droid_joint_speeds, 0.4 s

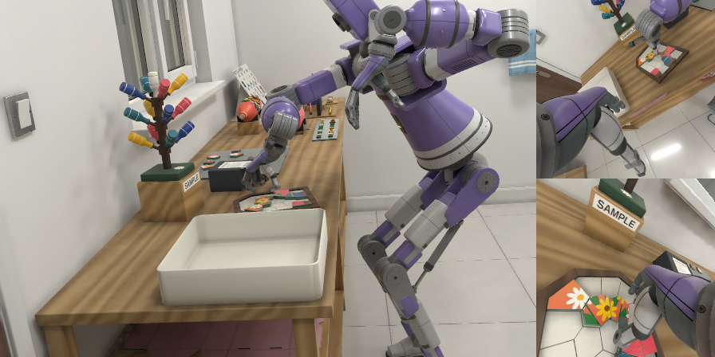R joints 108 -7 -92 78 49 -105 123, 504 115 34, -8 6 -100, 76 -64 -10, 31, tips 16 15 107, 16 78 108, 6 44 74, -10 40 66. L joints 101 134 -43 134 116 -79 -4, 231 413 285, -27 18 -94, -94 16 30, 96, tips 15 12 123, 21 -106 124, 4 -106 125, -12 -107 122. Torso joints 319. Base. Camera 669 1820 560, -10 -96 -27, -99 14 -11

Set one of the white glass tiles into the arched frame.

[0.36, 0.43, 0.03, 0.33, 0.31, 0.01, -0.14, 0.68, 0.000, 0.000, 0.000, 0.000, 0.000, 0.000, 0.000, 0.000, 0.000, 0.000, 0.000, 0.000, 0.00, 0.00, 0.00, 0.00, 0.00, 0.00, 0.00, 0.00, 0.000, 0.000, 0.000, 0.000, 0.000, 0.000, 0.000, 0.000, 0.000, 0.000, 0.000, 0.000, 0.001, 0.000, 0.000, 0.000]
